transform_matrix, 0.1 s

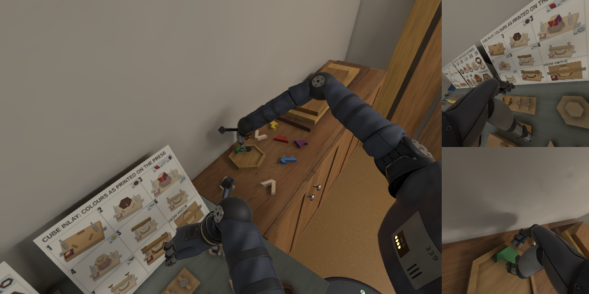R 523 -614 866, 0 0 -100, 14 -99 0, 39, tips 14 20 124, 24 74 126, 7 74 125, -10 42 56, -22 41 51. L 611 7 1055, 0 0 -100, -100 0 0, 96, tips 15 12 123, 21 -106 124, 4 -106 125, -13 -107 122, -28 -104 102. Camera 472 272 1651, 13 -74 -66, -99 -10 -8
right matrix: 0.991 0.136 0.002 0.523 0.136 -0.991 -0.002 -0.614 0.001 0.002 -1.000 0.866; gripper: 0.039; thumb: 0.014 0.020 0.124; index: 0.024 0.074 0.126; middle: 0.007 0.074 0.125; ring: -0.010 0.042 0.056; little: -0.022 0.041 0.051
left matrix: 0.000 -1.000 0.000 0.611 -1.000 0.000 0.001 0.007 -0.001 0.000 -1.000 1.055; gripper: 0.096; thumb: 0.015 0.012 0.123; index: 0.021 -0.106 0.124; middle: 0.004 -0.106 0.125; ring: -0.013 -0.107 0.122; little: -0.028 -0.104 0.102

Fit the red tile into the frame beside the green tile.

right matrix: 0.993 0.118 0.002 0.516 0.118 -0.993 -0.002 -0.617 0.002 0.002 -1.000 0.880; gripper: 0.042; thumb: 0.014 0.018 0.124; index: 0.024 0.075 0.126; middle: 0.007 0.076 0.125; ring: -0.010 0.040 0.062; little: -0.021 0.039 0.056
left matrix: 0.000 -1.000 0.000 0.610 -1.000 0.000 0.000 0.007 0.000 0.000 -1.000 1.055
